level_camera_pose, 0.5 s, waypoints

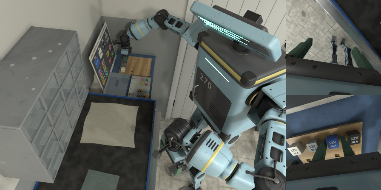R -80 1079 1371, 1 100 0, 11 0 99, 39. L 149 847 434, 0 100 0, -41 0 91, 110. Base. Camera 1098, 3 73 68, 100 -5 0
R480770593501600500511500599039 L537712359500600500459500591110 B500500500

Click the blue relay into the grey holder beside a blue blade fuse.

R480767593501600500511500599000
